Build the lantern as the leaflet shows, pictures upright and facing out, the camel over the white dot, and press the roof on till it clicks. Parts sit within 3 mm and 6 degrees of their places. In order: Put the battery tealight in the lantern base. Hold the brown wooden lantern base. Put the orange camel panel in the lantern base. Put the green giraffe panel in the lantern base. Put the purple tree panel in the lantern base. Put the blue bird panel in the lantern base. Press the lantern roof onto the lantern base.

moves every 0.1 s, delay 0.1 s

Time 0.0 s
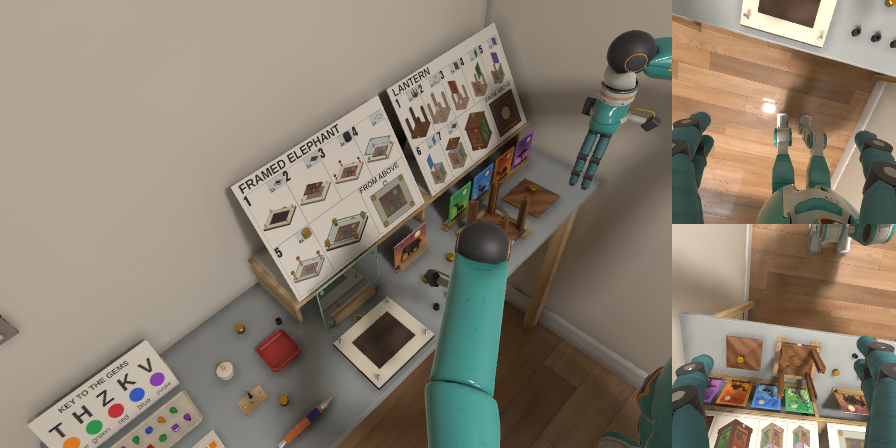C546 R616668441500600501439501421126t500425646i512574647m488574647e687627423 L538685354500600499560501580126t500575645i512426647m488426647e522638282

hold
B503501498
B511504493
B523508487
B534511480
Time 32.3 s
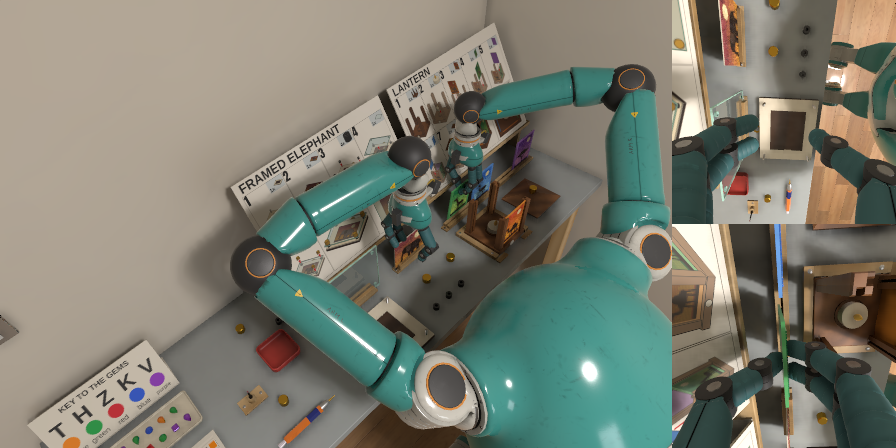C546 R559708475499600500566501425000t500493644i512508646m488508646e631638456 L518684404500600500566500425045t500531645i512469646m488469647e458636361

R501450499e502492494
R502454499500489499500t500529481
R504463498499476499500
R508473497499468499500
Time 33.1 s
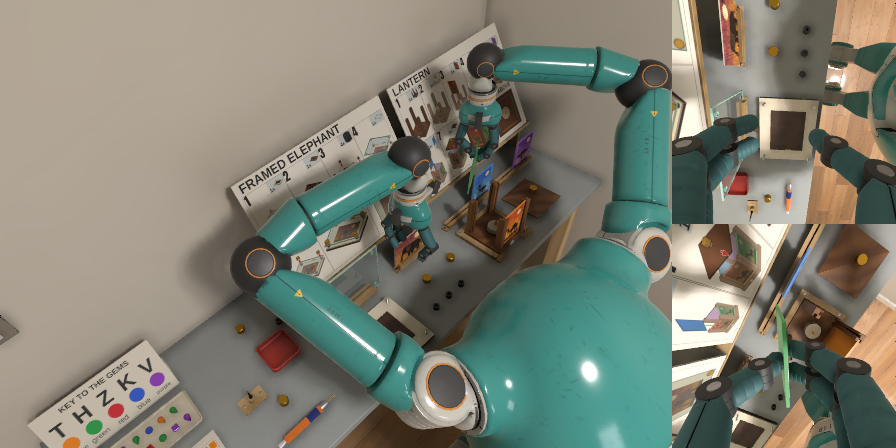C546 R568683472503600500599497485000t500493644i512508646m488508646e638635453 L518684404500600500566500425045t500531645i512469646m488469647e458636361

R531499490500464498500
R532500489501464498500e528516499
R531501489501464498500
R527501491500468498500
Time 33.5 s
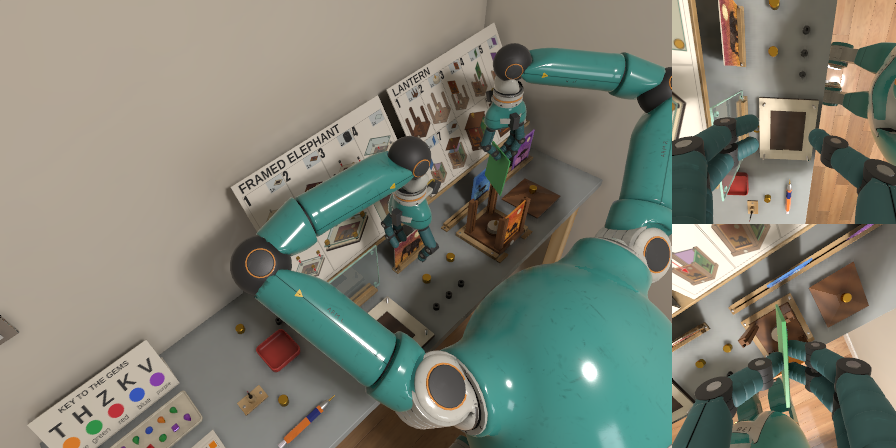C546 R579683468504600502595496532000t500493644i512508646m488508646e647640453 L518684404500600500566500425045t500531645i512469646m488469647e458636361

R522501493500473499500
R514503495500480499500
R506505497500488499500
R502504499500494499500
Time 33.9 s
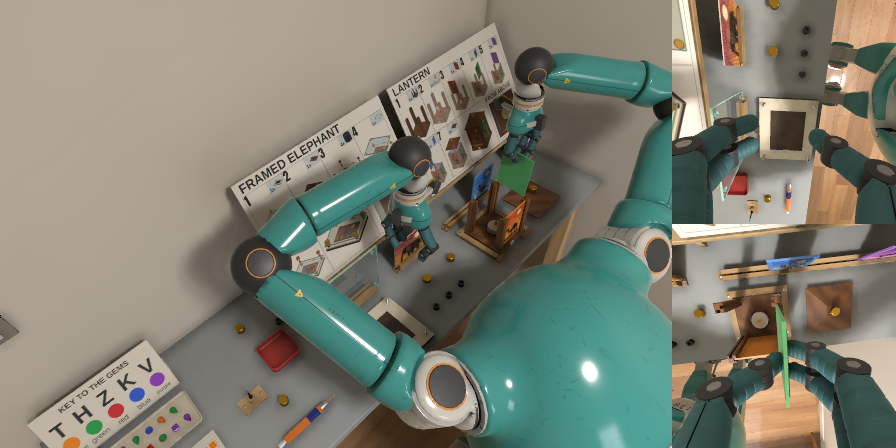C546 R588684466504600504576494564000t500493644i512508646m488508646e656646452 L519684404500600500566500425045t500531645i512469646m488469647e458636361

hold
Rt500528481i500474485m500474485
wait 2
R498500501501500498500
R496501502502500496500
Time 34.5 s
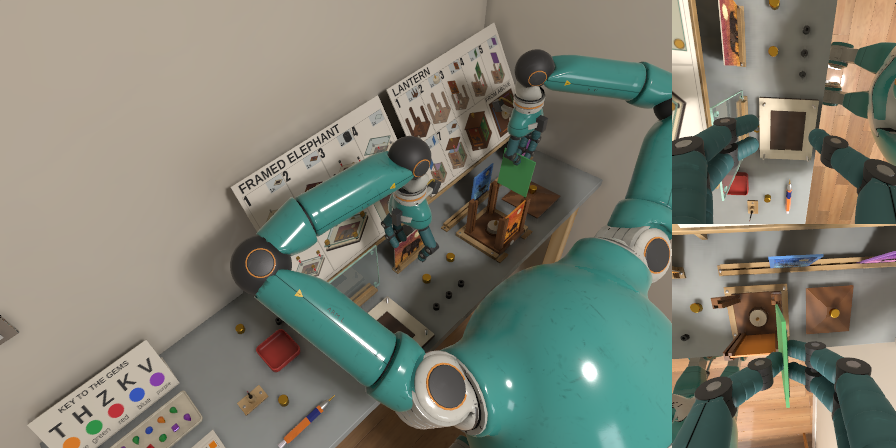C546 R588684466505600504575493566000t500493644i512508646m488508646e656645452 L518684404500600500566500425045t500531645i512469646m488469647e458636361

hold
R498501500
R500503500
R500505500
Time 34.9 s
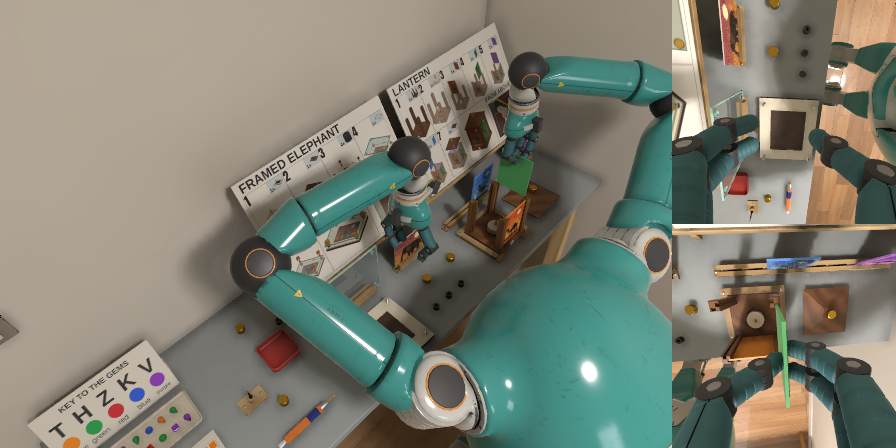C546 R587685466508599506575490566000t500493644i512508646m488508646e654644452 L518684404500600500566500425045t500531645i512469646m488469647e458636361

R500505500
R500504500
R500503500
hold
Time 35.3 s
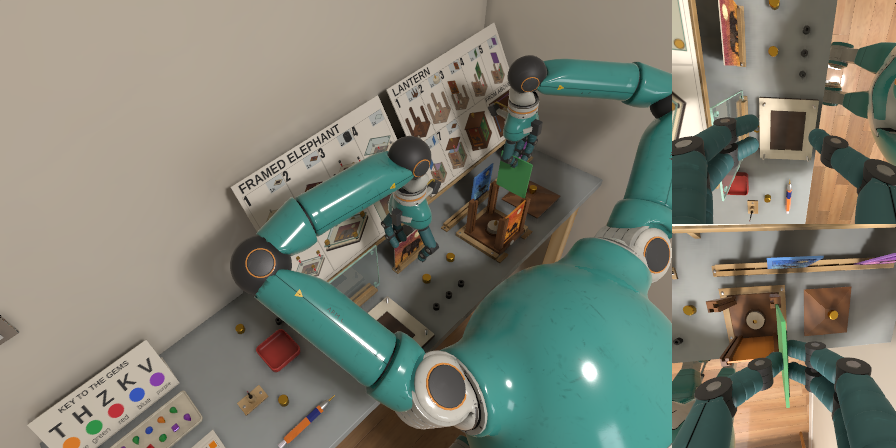C546 R587687466508599506575490566000t500493644i512508646m488508646e654645452 L518684404500600500566500425045t500531645i512469646m488469647e458636361

hold
R500507500
R500515500
R500523500
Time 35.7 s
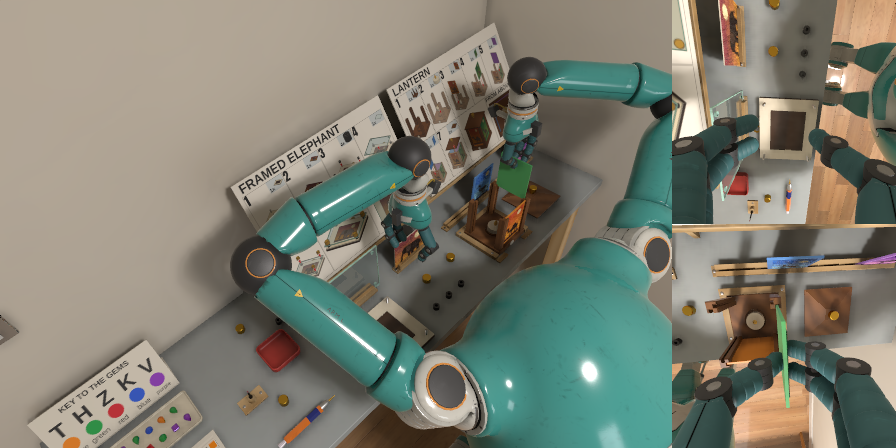C546 R587689466508599506575490566000t500493644i512508646m488508646e655645452 L518684404500600500566500425045t500531645i512469646m488469647e458636361

R500528500
R500532500
R500533500
R501531500
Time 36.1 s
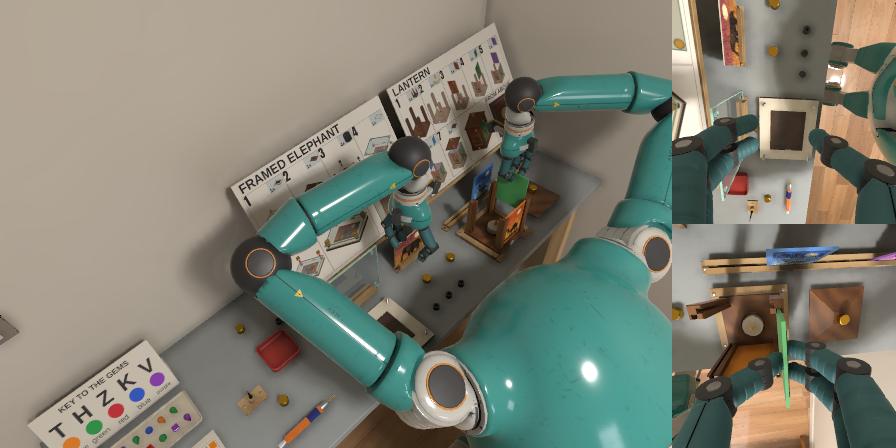C546 R587702466509599506575489566000t500493644i512508646m488508646e656648453 L518684404500600500566500425045t500531645i512469646m488469647e458636361

R501526500
R500519500
R500513500t500522487i500480489m500480489
R500508500t500508496i500493497m500493497
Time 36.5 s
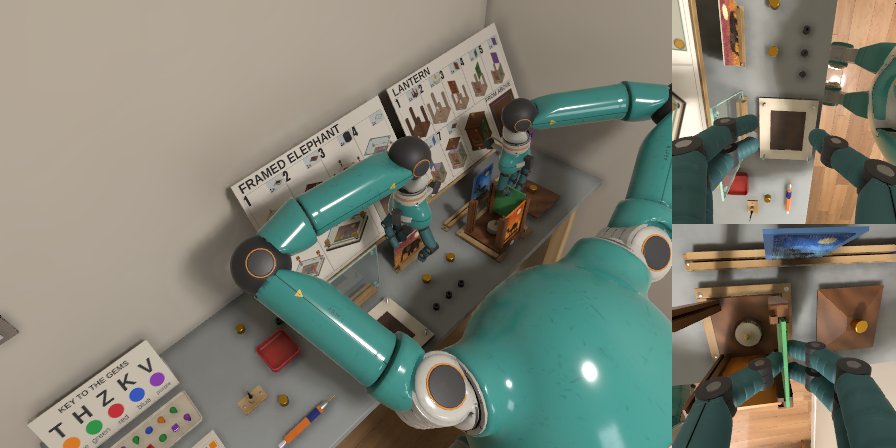C546 R587712466508599506575490566000t500493644i512508646m488508646e656649454 L518684404500600500566500425045t500531645i512469646m488469647e458636361

R500504500t500499500i500501500m500501500
Rt500498500i500502500m500502500
Rt500497500i500503500m500503500
Rt500496500i500504500m500504500
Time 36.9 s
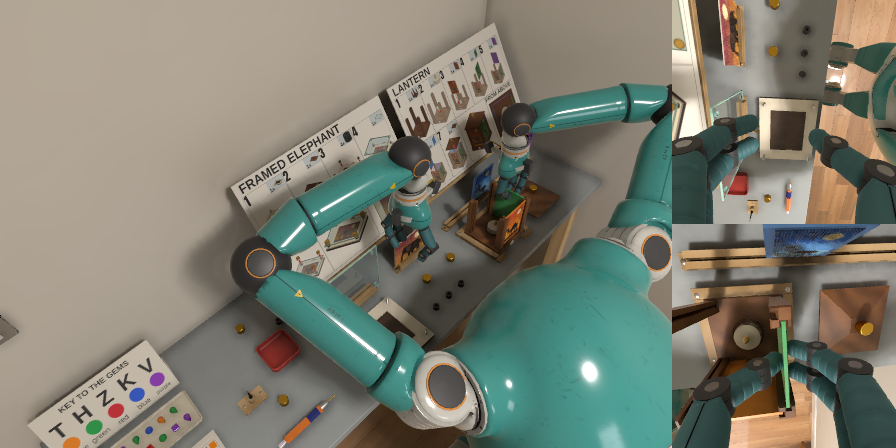C546 R587713466508599506575490566002t500491645i512510646m488510646e656650454 L518684404500600500566500425045t500531645i512469646m488469647e458636361

R500501500t500494500i500505500m500505500
Rt500497500i500502500m500502500
R500496500t500495501i500503500m500503500
R500491500
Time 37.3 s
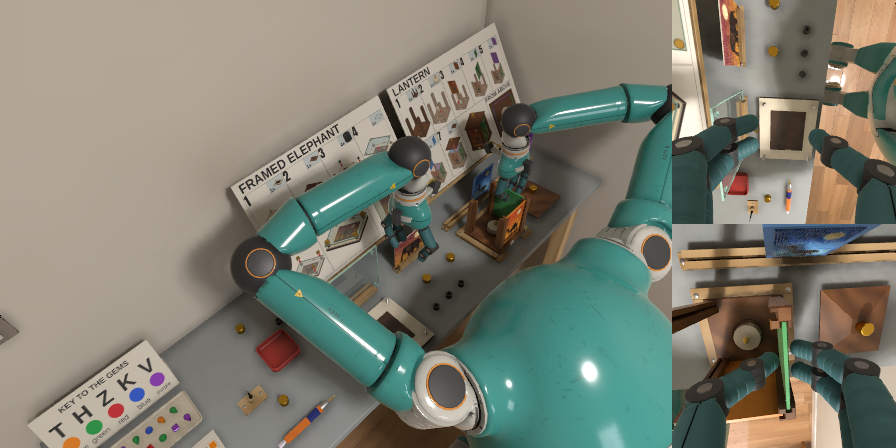C546 R587714466508599506575490566011t500486645i512514646m488514646e657650454 L518684404500600500566500425045t500531645i512469646m488469647e458636361

R500483500500503500500i500502500m500502500
R501475502500507500500
R506475511499516501500t500499500
R512481523499525501500
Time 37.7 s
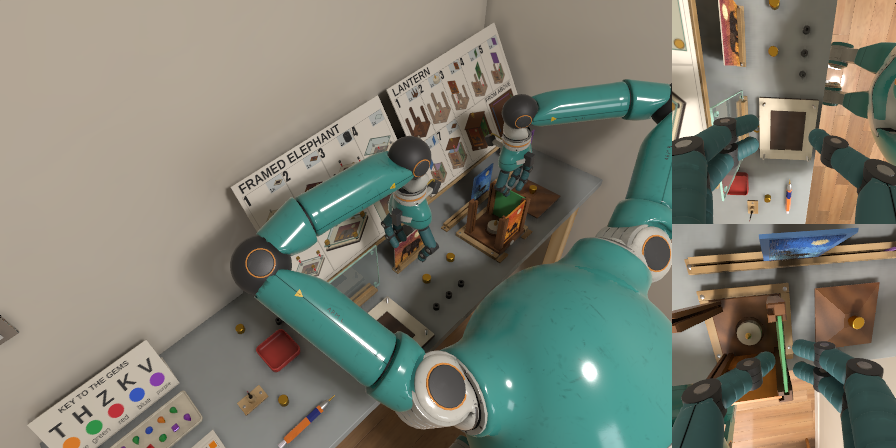C546 R587705467508599506579490560016t500483646i512516646m488516646e657649453 L518684404500600500566500425045t500531645i512469646m488469647e458636361

R518489537499532502500
R522496546499535502500
R525500551499536502500
R525501552500536502500
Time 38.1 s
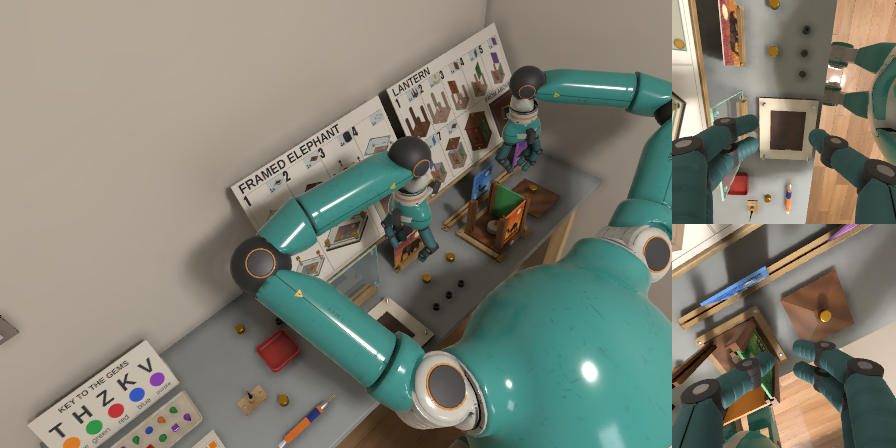C546 R594701481507600500597493523017t500482645i512516646m488516646e659650453 L518684404500600500566500425045t500531645i512469646m488469647e458636361

R525501553501536502500e496503504
R525500553502536502500
R525501551502535502500
R522500547502532502500
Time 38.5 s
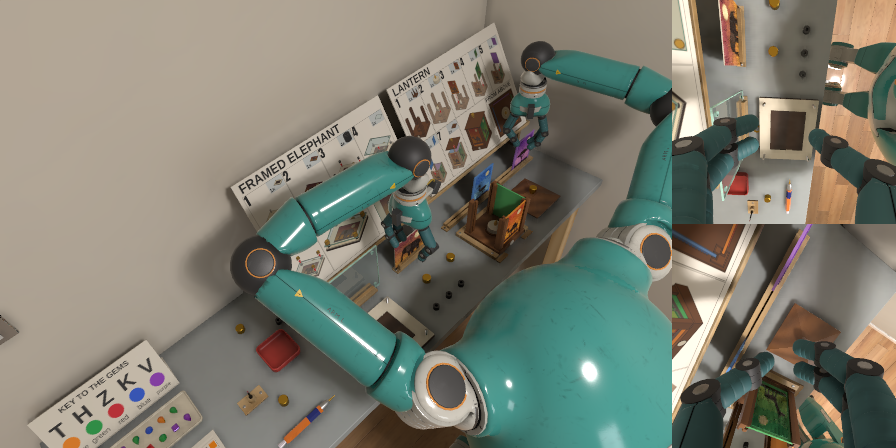C546 R606701506502600498593497463017t500482645i512516646m488516646e656651455 L518684404500600500566500425045t500531645i512469646m488469647e458636361

R518504538502528501500
R513508528502524501500
R507510517502517501500
R502509508501510500500
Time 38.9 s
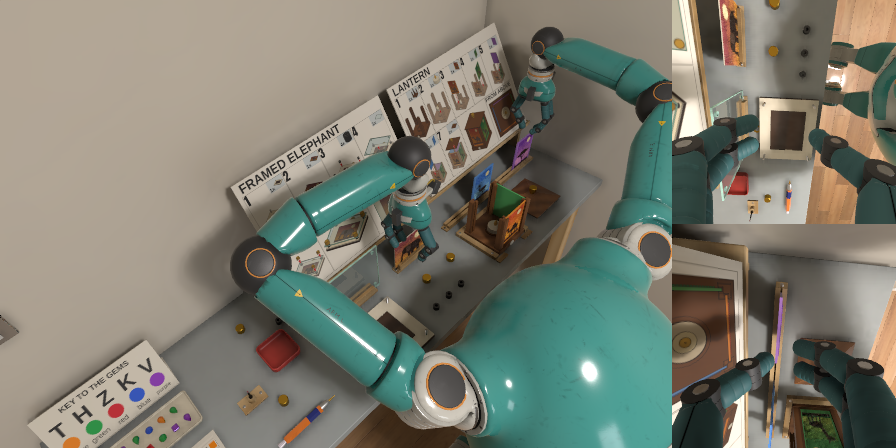C546 R612703520500600499574499432017t500482645i512516646m488516646e651650457 L518684404500600500566500425045t500531645i512469646m488469647e458636361

R500506502501506500500
hold
R500501500500500500500
R500500500
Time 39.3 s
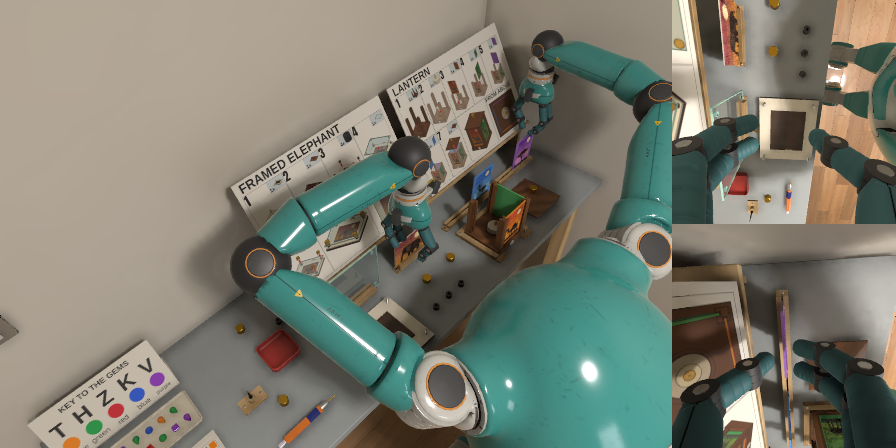C546 R613706522499600500566501425017t500482645i512516646m488516646e650650457 L518684404500600500566500425045t500531645i512469646m488469647e458636361

hold
hold
R500504500
R501510499
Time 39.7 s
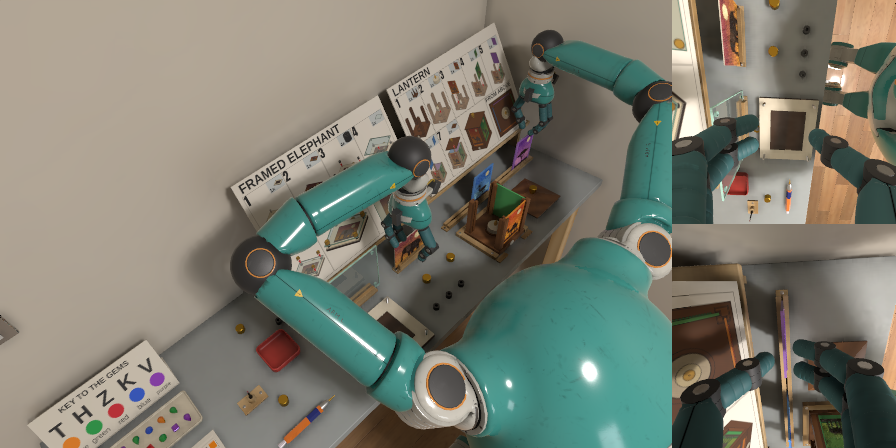C546 R613706522499600500566500425017t500482645i512516646m488516646e650650457 L518684404500600500566500425045t500531645i512469646m488469647e458636361

R501516499
R500520500t500502500i500499500m500499500
R499520500t500505500i500495500m500495500
R500517500
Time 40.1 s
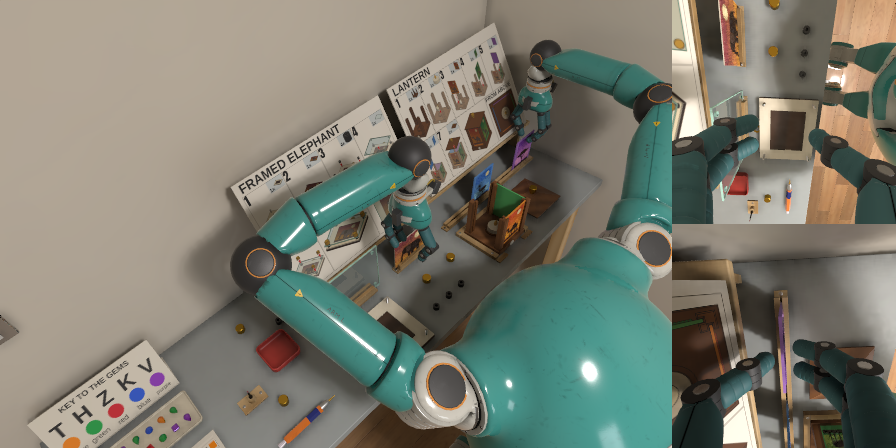C546 R613714522499600500566500425014t500484645i512515646m488515646e651652458 L518684404500600500566500425045t500531645i512469646m488469647e458636361

R500510500t500505500i500495500m500495500
Rt500505500i500495500m500495500
R500500500t500505500i500495500m500495500
Rt500505500i500495500m500495500
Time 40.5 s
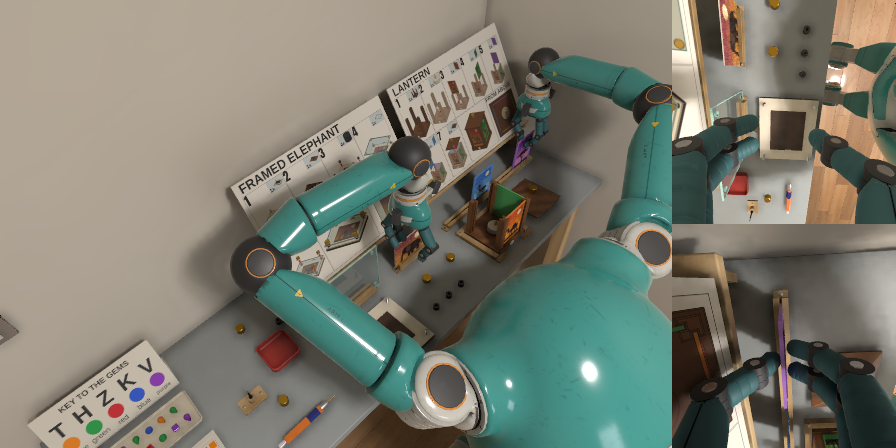C546 R613717522499600500566500425004t500489646i512510647m488510647e651652458 L518684404500600500566500425045t500531645i512469646m488469647e458636361

Rt500502499i500499499m500499499
R500496500t500514493i500489495m500489495
R500490500t500526484i500480489m500480489
R500479500t500531479i500475486m500475486
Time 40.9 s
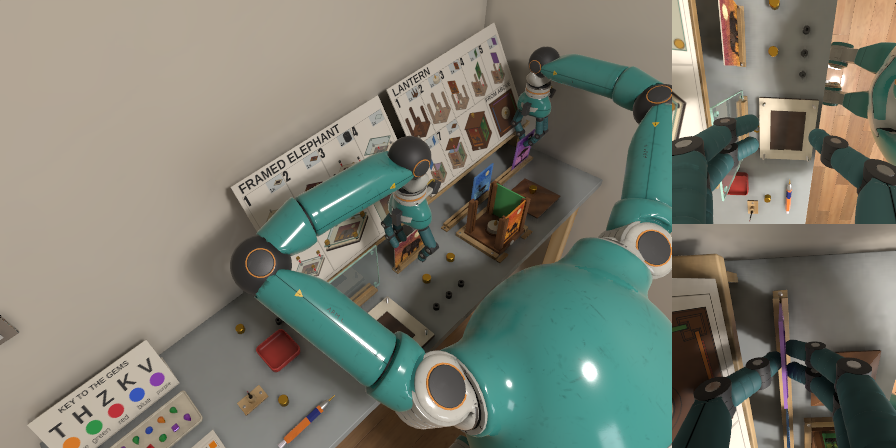C546 R613715522499600500566500425000t500491645i512508646m488508646e651652458 L518684404500600500566500425045t500531645i512469646m488469647e458636361

R500469500e499497499
R500457500500499500500i500475486m500475486
R501448500500498500500
R499451498500487500500
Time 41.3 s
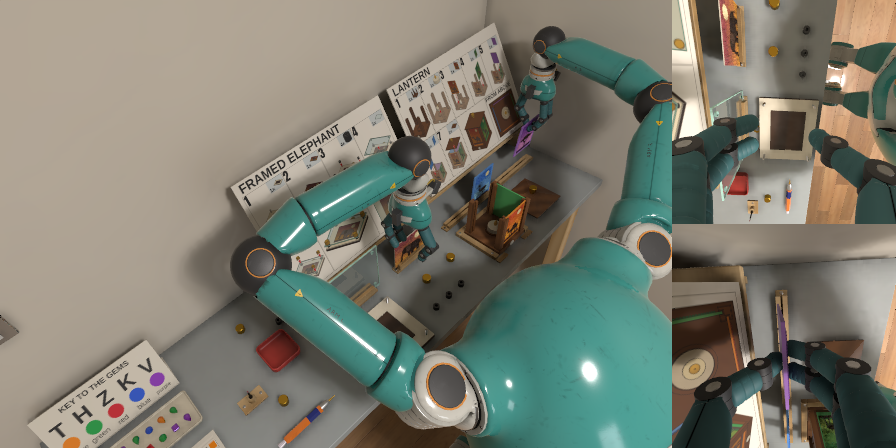C546 R613697522499600500567501426000t500493644i512508646m488508646e649649457 L519684404500600500566500425045t500531645i512469646m488469647e458636361

R497465495500472499500
R494476492500464499500
R490482488500462499500
R486488483500462499500
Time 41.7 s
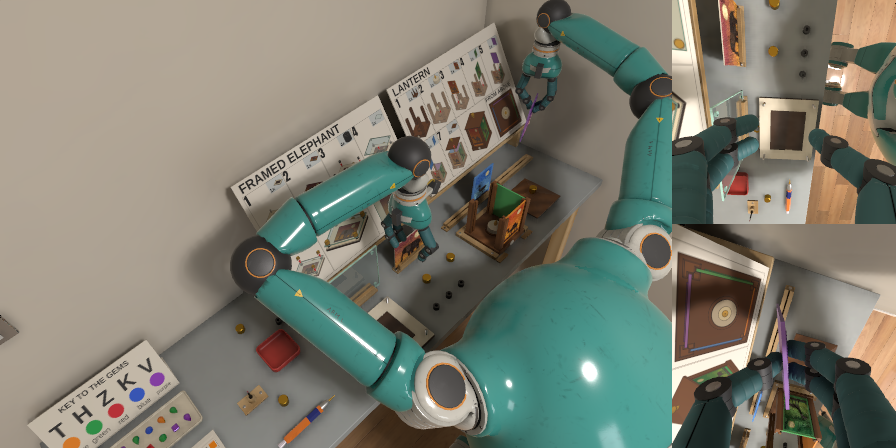C546 R611685519500600500594500465000t500493644i512508646m488508646e647645456 L518684404500600500566500425045t500531645i512469646m488469647e458636361

R483494479500462499500
R481497476500462500500
R480499474500462500500e509504498
R479500474500462500500e507504499
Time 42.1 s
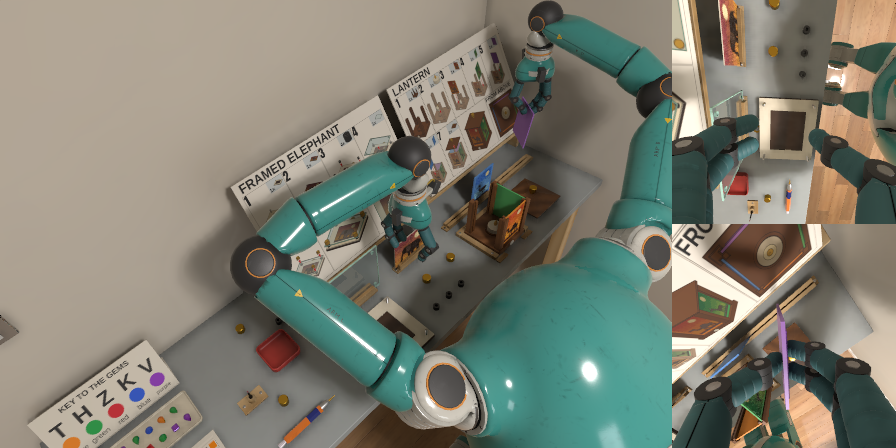C546 R603683509501600500598499521000t500493644i512508646m488508646e650645455 L518684404500600500566500425045t500531645i512469646m488469647e458635361

R479500474500462499500e504503499
R479500473501462500500e503499498
R479500473501463500500e502499498
R479499474500462500500
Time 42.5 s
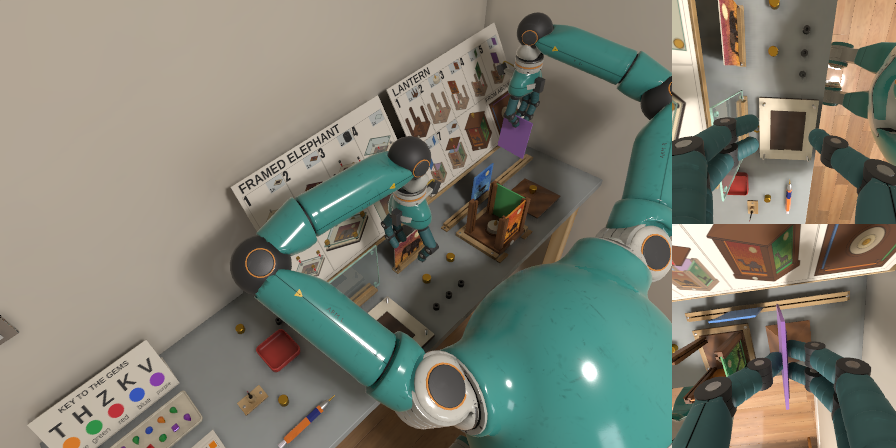C546 R595683498501600502576498565000t500493644i512508646m488508646e652646454 L518684404500600500566500425045t500531645i512469646m488469647e458636361

R479500474500462499500
R479499474500462500500
R479500473500462500500
R479500474501463500500
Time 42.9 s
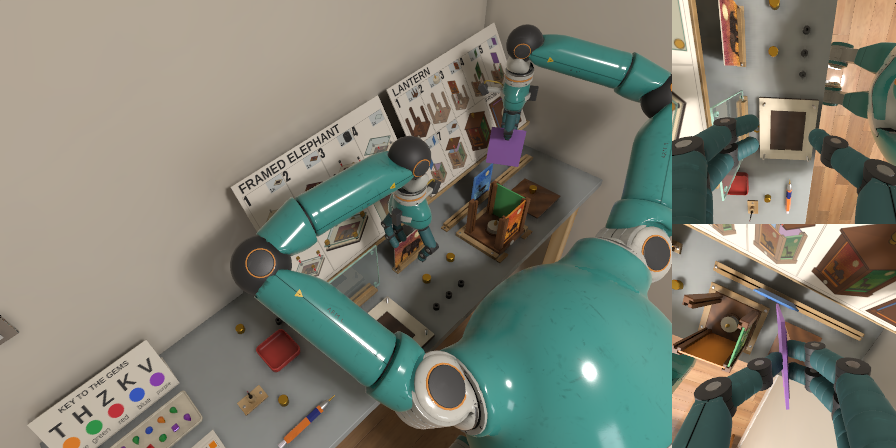C546 R586683487501600503528497596000t500493644i512508646m488508646e651644454 L518684404500600500566500425045t500531645i512469646m488469647e458636361

R479500474501462500500
R479499474501462500500
R480499474500463501500e493498502
R481500476500465501500
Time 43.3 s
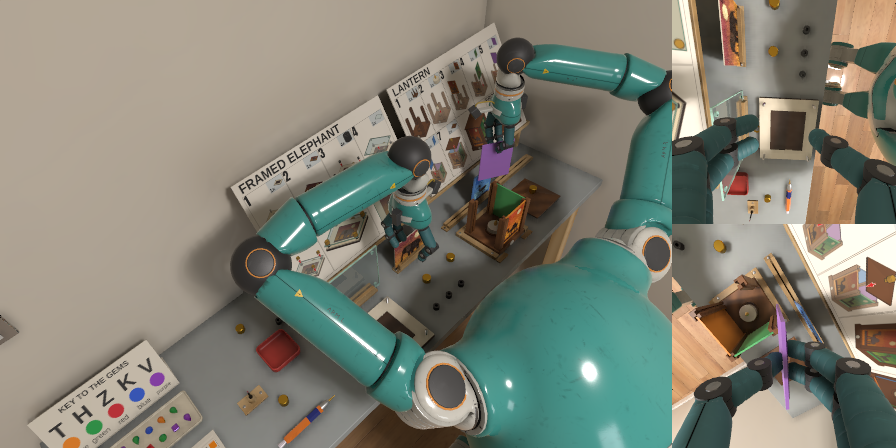C546 R577683475499600505472495596000t500493644i512508646m488508646e649642454 L518684404500600500566500425045t500531645i512469646m488469647e458636361

R484502480500470500500
R489502486500477500500
R495504493500485500500
R499504498500493501500
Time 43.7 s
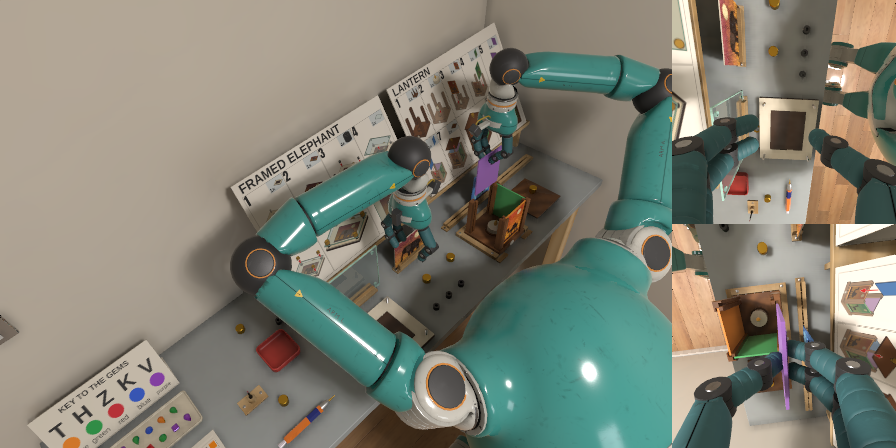C546 R572684467497600504436495577000t500493644i512508646m488508646e646641454 L518684404500600500566500425045t500531645i512469646m488469647e458636361

R500502500
R500500500500500500500
hold
hold
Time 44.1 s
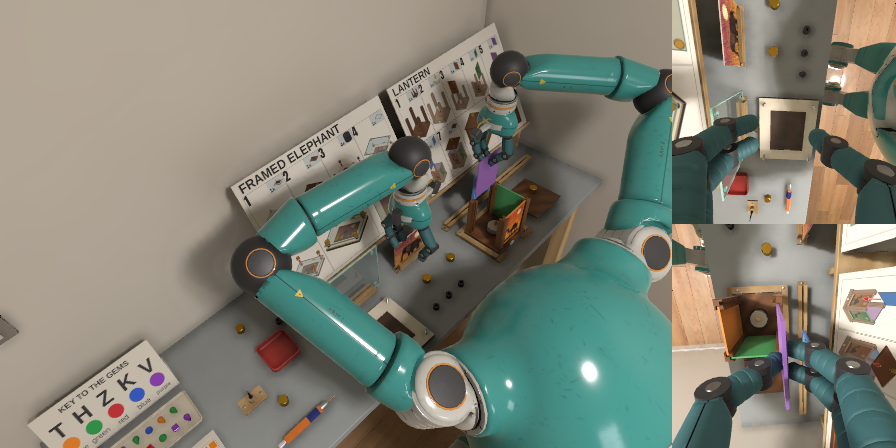C546 R571684467497600504433495574000t500493644i512508646m488508646e646641454 L518684404500600500566500425045t500531645i512469646m488469647e458636361

R500501500501500500500
R500502500503500500500
R500502500503500500500
R500502499t500528482
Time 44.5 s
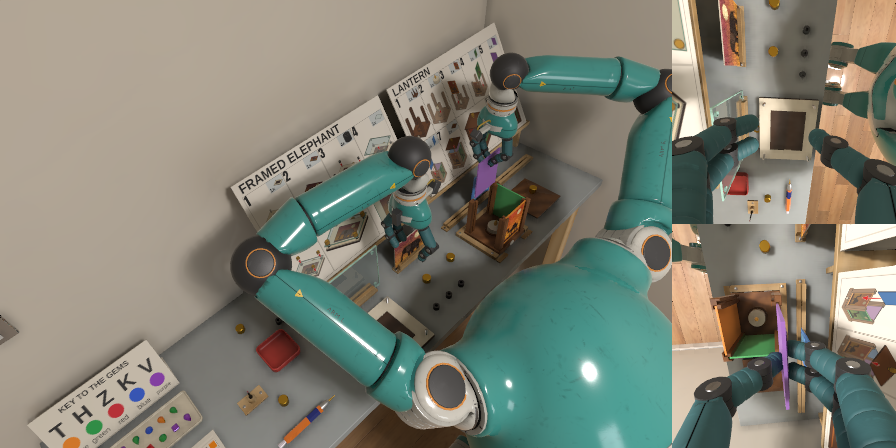C546 R571685467497600507433493574000t500493644i512508646m488508646e646641454 L518684404500600500566500425045t500531645i512469646m488469647e458636361

R500504500
R500505500
R500505500
R500505500
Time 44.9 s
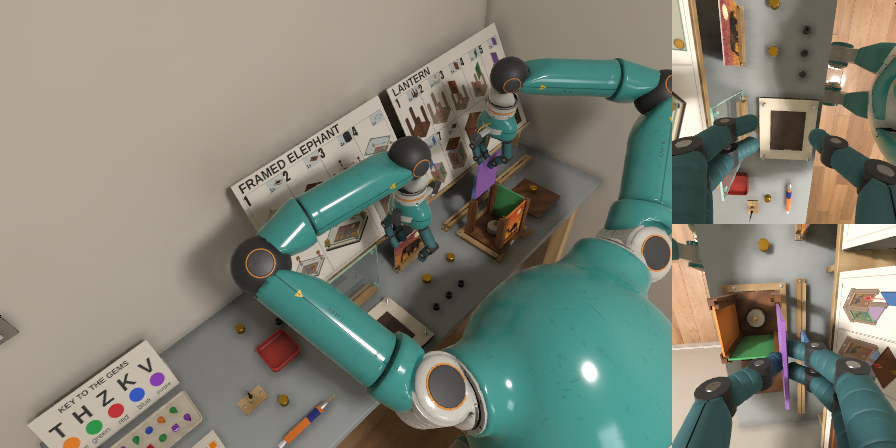C546 R571687467496600507433492574000t500493644i512508646m488508646e647642454 L518684404500600500566500425045t500531645i512469646m488469647e458636361

R500504500
hold
hold
R500506500
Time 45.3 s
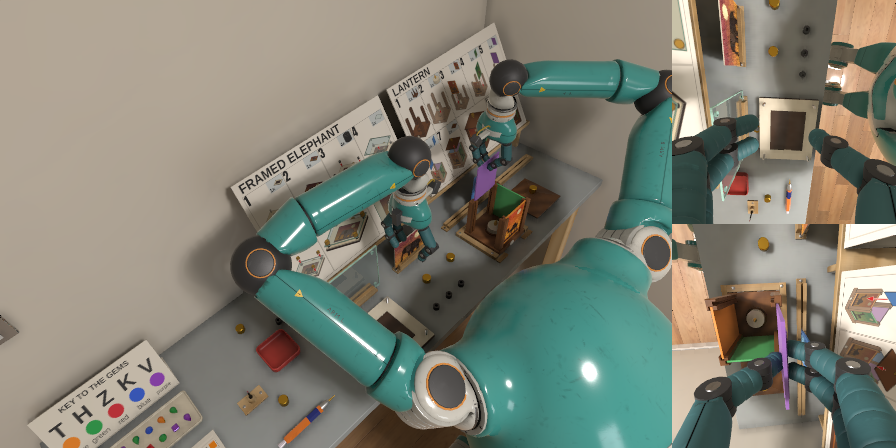C546 R571688467497600507433492574000t500493644i512508646m488508646e647642454 L518684404500600500566500425045t500531645i512469646m488469647e458636361

R500514500
R500523500
R500528501
R501532501
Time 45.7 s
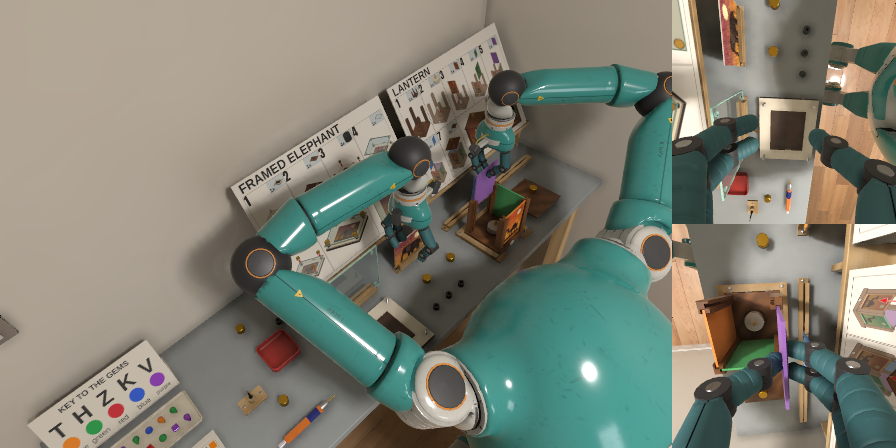C546 R571695467497600507433492574000t500493644i512508646m488508646e647643455 L518684404500600500566500425045t500531645i512469646m488469647e458636361

R500533500
R500531500
R500526500
R500519500501501501500e501507503
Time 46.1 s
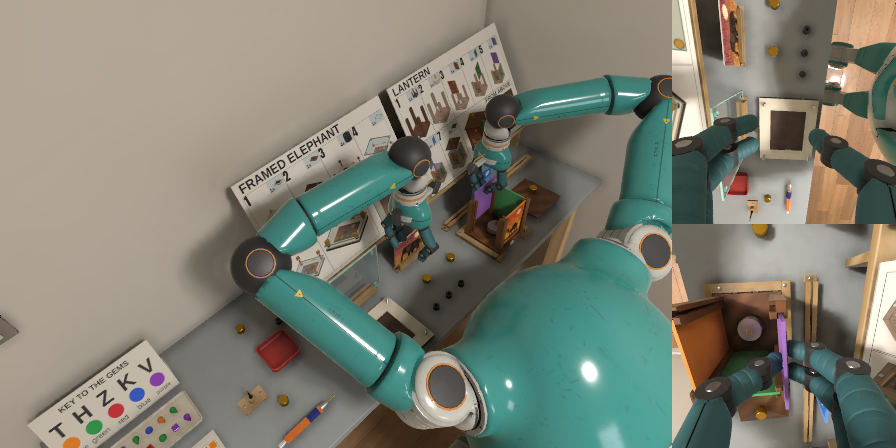C546 R572710467497600507433492574000t500493644i512508646m488507646e648646456 L518684404500600500566500425045t500531645i512469646m488469647e458636361

R500512501t500522487i500480490m500480490
R500507501500500500500t500508496i500493497m500493497
R500504501t500499500i500501500m500501500
R500503500t500498500i500502500m500502500
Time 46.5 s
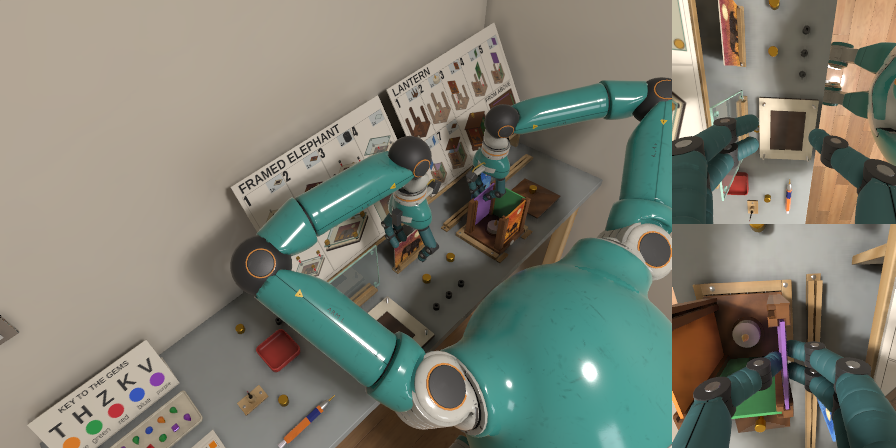C546 R572714467496600508434492574000t500492645i512508646m488508646e648648457 L518684404500600500566500425045t500531645i512469646m488469647e458636361

R500501500t500497500i500503500m500503500
Rt500497500i500504500m500504500
Rt500495500i500505500m500505500
Ri500503500m500503500
